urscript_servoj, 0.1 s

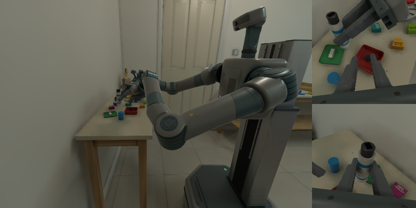R joints 56 40 -42 98 -109 56 -6, 774 -153 107, 59 63 -51, 73 -68 0, 31. L joints 68 16 -62 105 -128 71 27, 670 -122 102, 45 -60 -66, -79 -62 2, 30. Torso joints 551. Base. Camera 522 755 377, 0 -95 -32, -100 0 2
servoj([0.9693, 0.6978, -0.7375, 1.7119, -1.9026, 0.9742, -0.1048]) # right
rq_move(194) # right
servoj([1.1792, 0.2816, -1.0744, 1.8372, -2.2355, 1.2471, 0.4721]) # left
rq_move(196) # left
set_torso([0.551])
set_base([0.000, 0.000, 0.0000])

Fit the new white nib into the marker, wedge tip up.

rq_move(255) # right
servoj([1.1728, 0.3827, -1.0281, 1.7627, -1.9994, 1.1172, 0.1579]) # left
set_base([0.000, 0.000, -0.0002])
